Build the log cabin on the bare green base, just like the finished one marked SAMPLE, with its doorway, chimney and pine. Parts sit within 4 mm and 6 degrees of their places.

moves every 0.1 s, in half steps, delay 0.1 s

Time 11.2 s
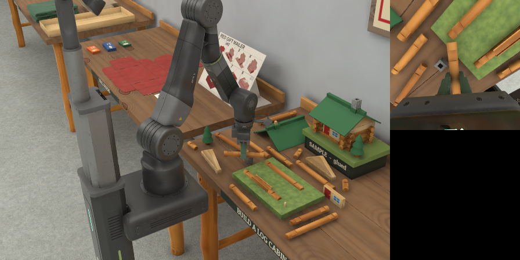C530 R542749617500600501495501400019e505605610

R556502441499422497500
R543502454499440497500
R524508474498464499500
R510512489498484499500
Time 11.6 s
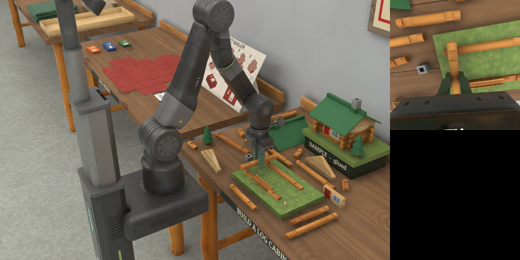C530 R552750606500600501543500410019e514607603

R502508496
R498502499
hold
hold
hold
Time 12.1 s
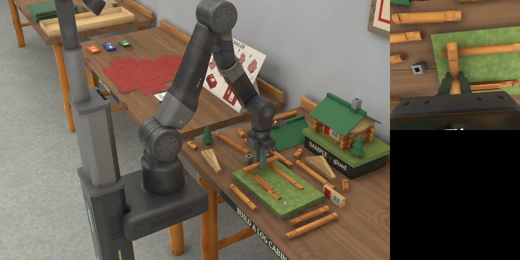C530 R554752604500600500549500413019e516608603

R499504502
R498510504
R498516504
R497518501
R498516499
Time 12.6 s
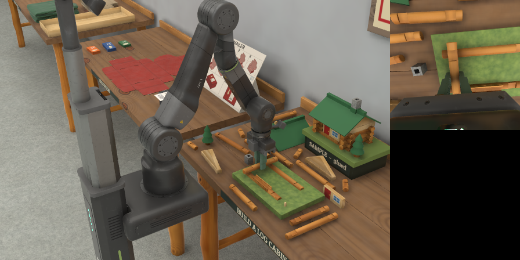C530 R554754605500600500549500413019e518610605

R498510499
hold
R498500499
hold
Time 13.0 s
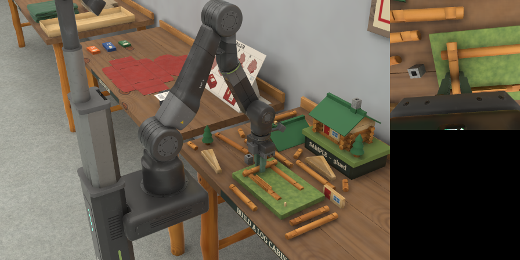C530 R554756605500600500549500413019e520611606

hold
R498500499500500500510
hold
hold
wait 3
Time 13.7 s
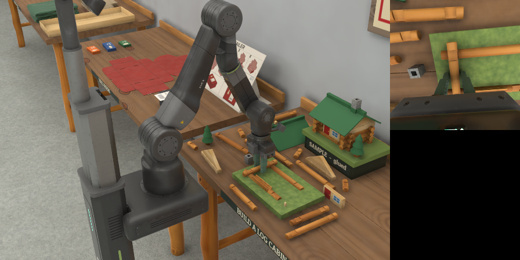C530 R554757605500600500549500413029e520611606

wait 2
R498482499
R499468502
R497460505
R496462513500502500500
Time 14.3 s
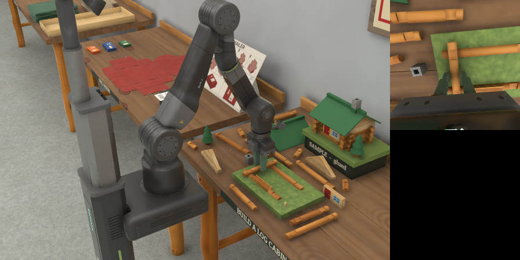C530 R554753605500600500549500413029e517609604

R493474537500506500500
R491492563500508500500
R488500588500510500500
R485504606500514500500
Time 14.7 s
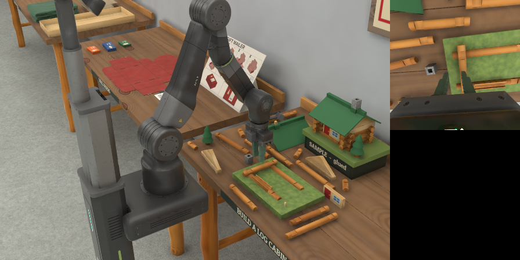C530 R553748613501600500546499411029e511607606

R483506616502514501500
R483508621502514501500
R482508623502516501500
R482510623502516501500
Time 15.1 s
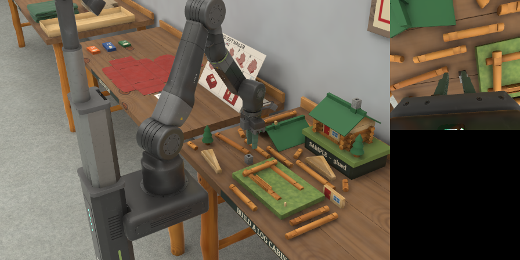C530 R549749638500600499536499407029e507610619

R483510621502516501500
R483508619502516501500
R484506604503514499500
R487504585503510499500
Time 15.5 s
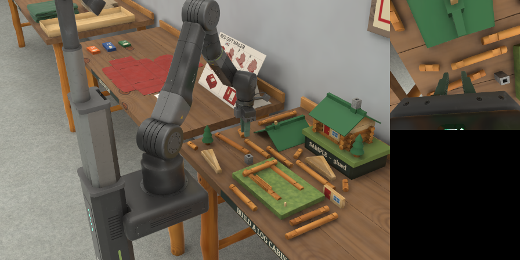C530 R546751665500600499525499403029e504616633

R491502558502508501500
R495502533
R497500514
hold
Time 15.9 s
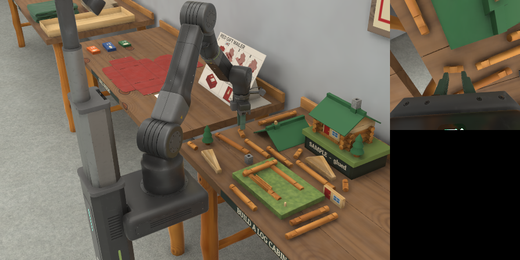C530 R544752680500600500519500402029e502621640

hold
hold
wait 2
R500498496
hold
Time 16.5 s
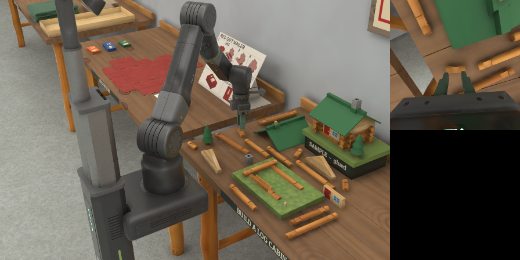C530 R544752680500600500519500402029e502621641

hold
R497498496
hold
R499498497500500500540
R501498498500500500540
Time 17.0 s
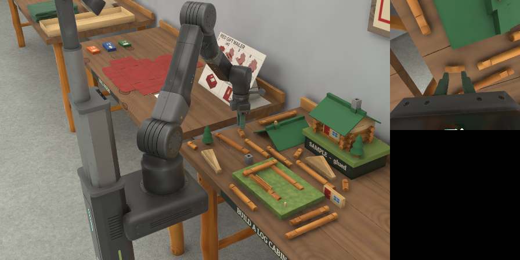C530 R543752680500600500519500402029e502621640

R499498497500500500540
R499498497500500500540
R499498497500500500540
R499498497500500500528
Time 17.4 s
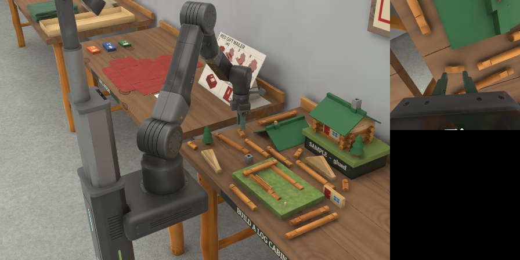C530 R544752680500600500519500402046e502621640

hold
hold
hold
hold
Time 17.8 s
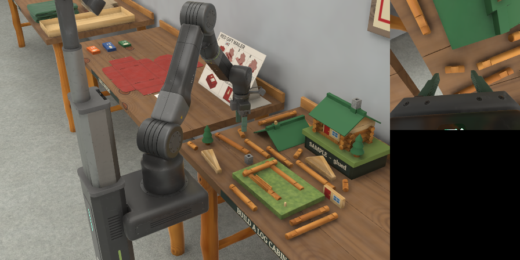C530 R544752680500600500519500402074e502621640

R499500497
R501506498500502500500
R501516498
R501528498
R499536497
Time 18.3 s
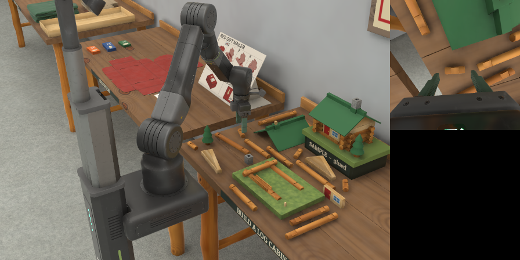C530 R544754680500600500518500402074e503622641

R499530497
R499518497
R499506497
hold
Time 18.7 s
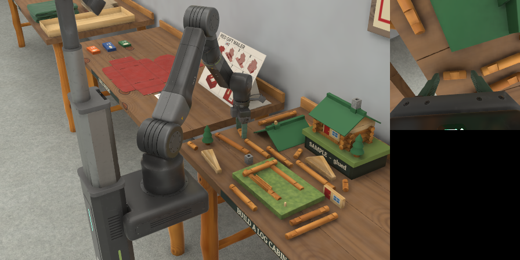C530 R544761680500600500518500402074e505626645

hold
R498498499501500498460
R498498499501500498460
R499498497500500500460
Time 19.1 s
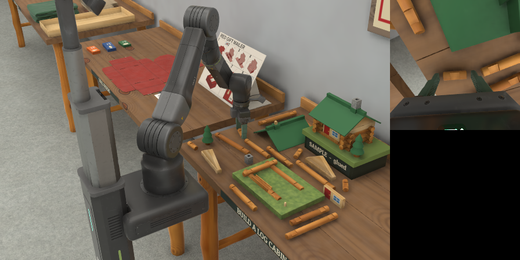C530 R544761680500600500518500402074e505626645

hold
R501500498500500500460
R501500498500500500490
R498490495502500501490
R499476488502500501490
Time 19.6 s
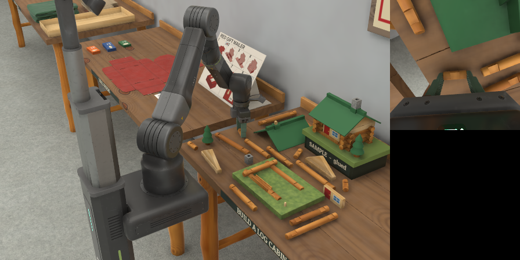C530 R544761680500600500518500402053e505626645

R500454469500498500500
R499432444498494499500
R498434414500490500500
R497456389500486500500
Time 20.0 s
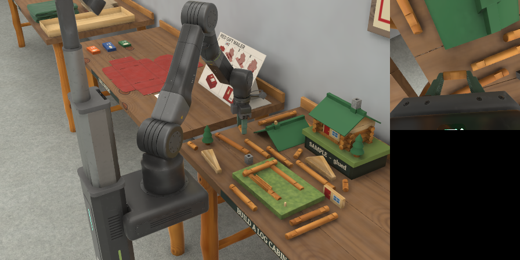C530 R544754675500600500519500402053e503618637

R497478376500484500500
R498492369498484499500
R499498368498486499500
R499500368497486501500
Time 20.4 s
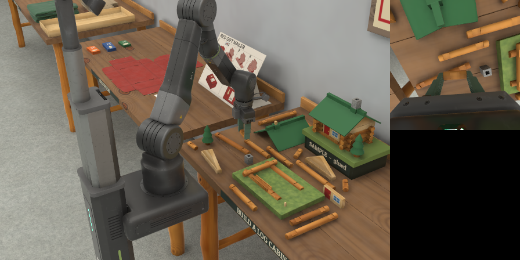C530 R543746647500600501531501405053e502608621

R496500369497484501500
R496500369498484499500
R499500377498486499500
R499500390498488499500
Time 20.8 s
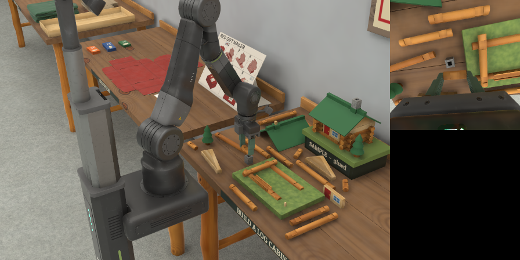C530 R543746622500600500541500409053e504604607

R499504417498490499500
R498510445498492499500
R501512471
R501506489
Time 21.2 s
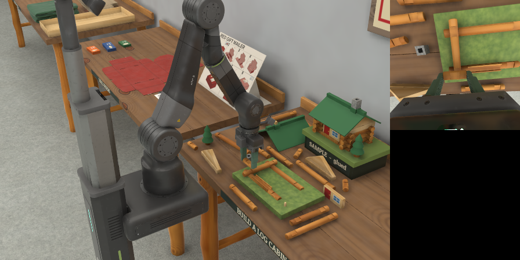C530 R543747600500600500549500413053e506603599

hold
hold
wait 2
R499500502
hold
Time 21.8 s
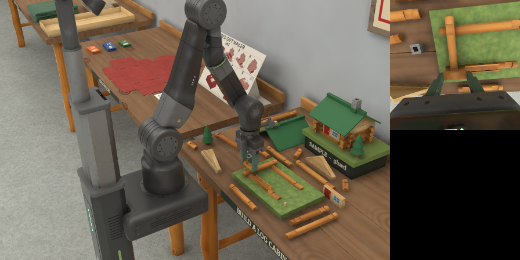C530 R543748599500600499549499413053e508603599

R499500502
hold
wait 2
R498504499
R496510498
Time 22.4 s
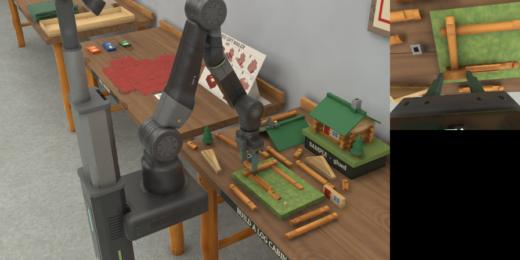C530 R543748599500600499549499413053e508603599

R496516498
R498518499
R500516500
R498512499
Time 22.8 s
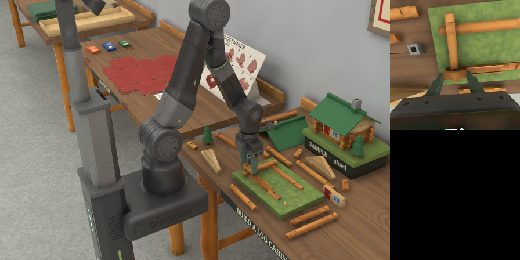C530 R543751599500600499549499413053e511605601

hold
hold
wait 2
R498500499500500500523
hold
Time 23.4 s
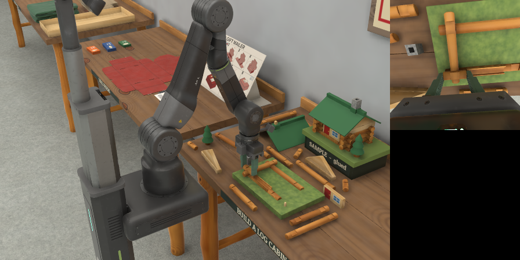C530 R543752599500600500549499413053e513606602

hold
hold
hold
hold
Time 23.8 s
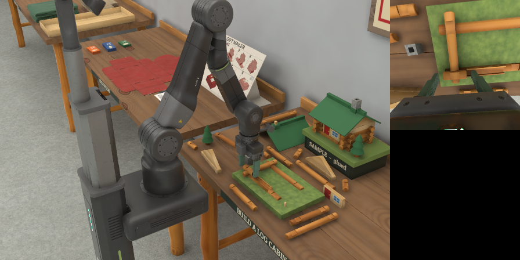C530 R542753599500600499549499413076e513606602

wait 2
R500484500
R501470498
R506466487
R517470475
R537482453500502500500
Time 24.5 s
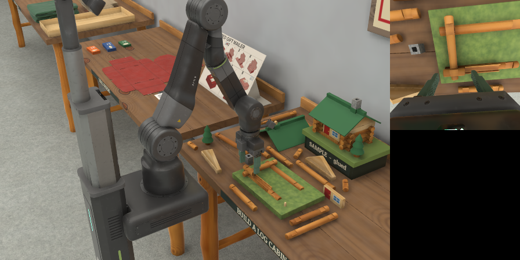C530 R543748598500600500549499413076e508603598

R554494431
R568502413500502500500
R576506401500502500500
R578510396500504500500
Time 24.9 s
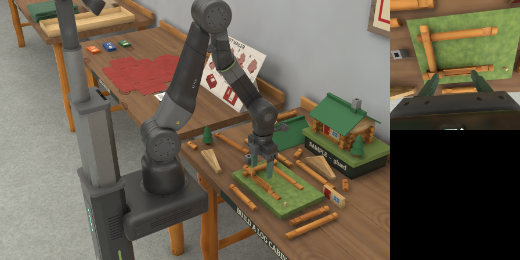C530 R554745584500600500548500412076e513604590

R579514394
R579516394498502499500
R577516398498502499500
R569514409498502499500
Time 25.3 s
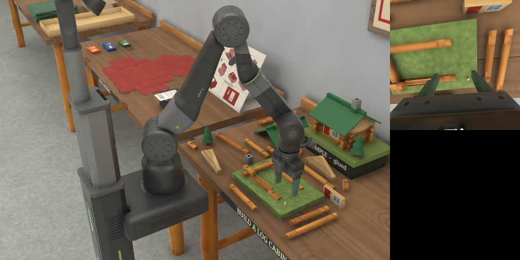C530 R572748561500600501546501411076e526611577

R561510423498502499500
R542506447
R522504469
R509500487
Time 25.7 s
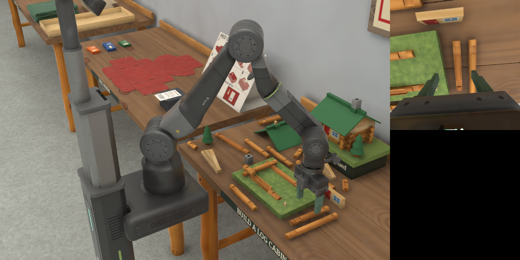C530 R585751544499600501545501411076e535618568

R502498496
hold
hold
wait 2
R496498503
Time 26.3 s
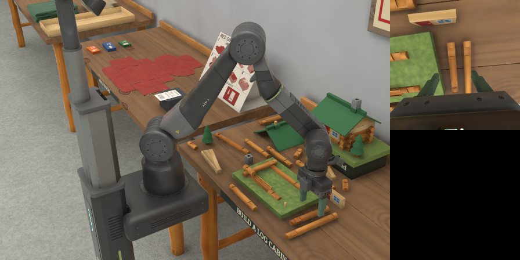C530 R587751542500600500545500411076e536619567

hold
hold
R497498501
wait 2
R497498501500502500460
R497498501500502500460
R497498501500500500460
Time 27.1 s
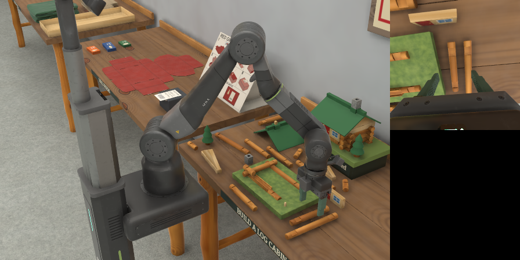C530 R586751542500600500545500411076e536619567

hold
hold
R499498502501500498473
hold
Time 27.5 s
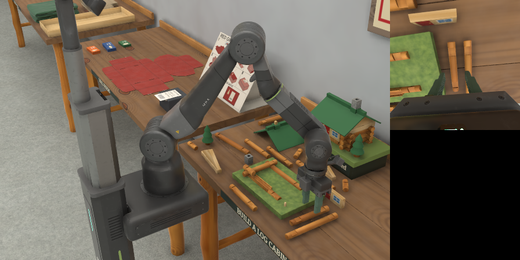C530 R586751542499600500545500411036e536619567

hold
hold
hold
R497508501
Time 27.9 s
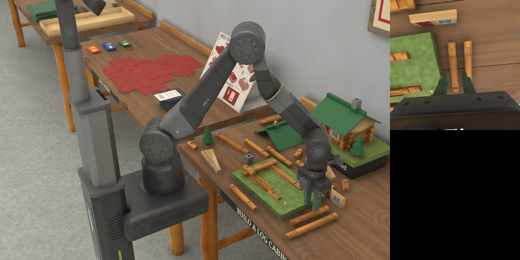C530 R586751542500600501545501411030e536619567

R496522504
R495536506
R496542504
R498538504498502499500
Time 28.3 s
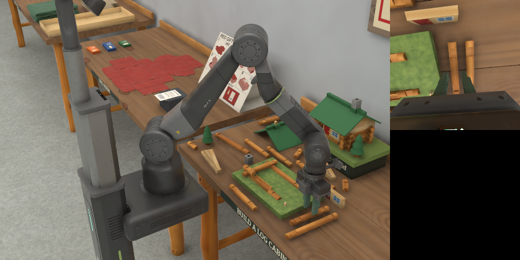C530 R586755543500600501545501411030e539621566

R499526502
R497512501500500500500
hold
R497498501
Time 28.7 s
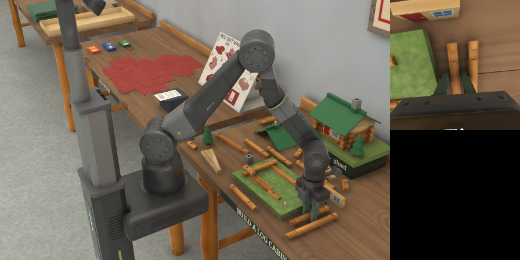C530 R586762543500600500544500410030e543625566

hold
hold
R497498501500500500470
hold
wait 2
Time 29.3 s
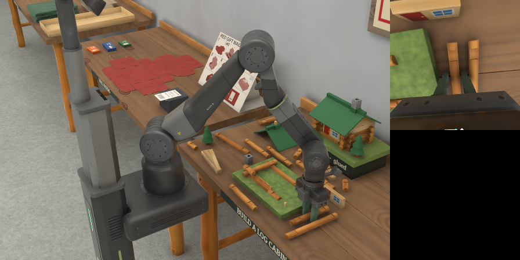C530 R586762543500600500544500410026e542625566

hold
hold
R497490501
R497476501
R493456510
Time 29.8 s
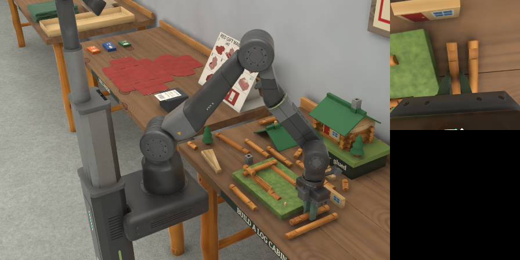C530 R586762543500600500544500410019e542624566

R487438522500498500500
R480440539
R472462557500498500500
R464482572500496500500
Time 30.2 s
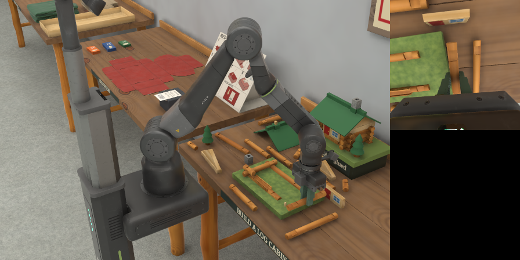C530 R583749550500600500545500411019e534617570

R460494581500494500500
R461502579
R466508568502496501500
R473512549
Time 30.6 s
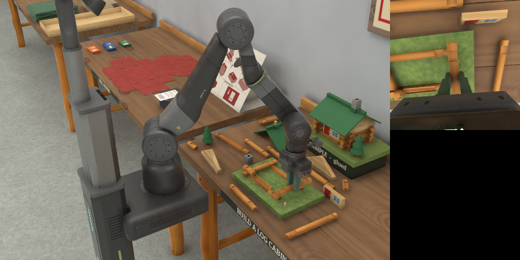C530 R575749566500600500548500412019e528612580

R482512531
R489508517
hold
R497500501
